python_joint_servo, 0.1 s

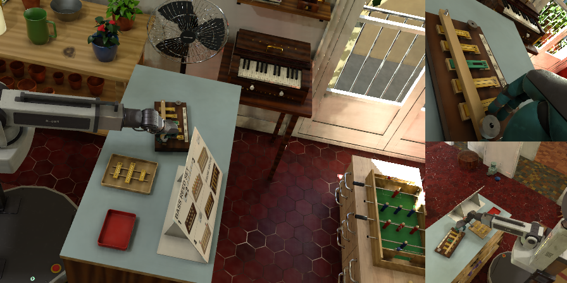R joints -5 83 67 25 -55 -47, 667 118 71, -1 -1 -100, 75 67 -1, 35, tips 15 23 122, 24 73 123, 6 72 123, -8 30 72, -18 31 63. Torso joints 692. Base. Camera 588 -1172 1584, 14 64 -75, 99 -5 14
arm.servo_j([-0.081, 1.443, 0.067, 0.444, -0.961, -0.818])
arm.gripper.move(0.035)
arm.move_thumb(0.015, 0.023, 0.122)
arm.move_index(0.024, 0.073, 0.123)
arm.move_middle(0.006, 0.072, 0.123)
arm.move_ring(-0.008, 0.030, 0.072)
arm.move_little(-0.018, 0.031, 0.063)
torso.move(0.692)
base.move(0.000, 0.000, 0.000)

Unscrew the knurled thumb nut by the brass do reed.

arm.servo_j([-0.164, 1.432, 0.041, 0.080, -0.791, -0.154])
arm.gripper.move(0.034)
arm.move_index(0.024, 0.072, 0.123)
arm.move_middle(0.006, 0.071, 0.122)
arm.move_ring(-0.009, 0.031, 0.077)
arm.move_little(-0.018, 0.032, 0.069)
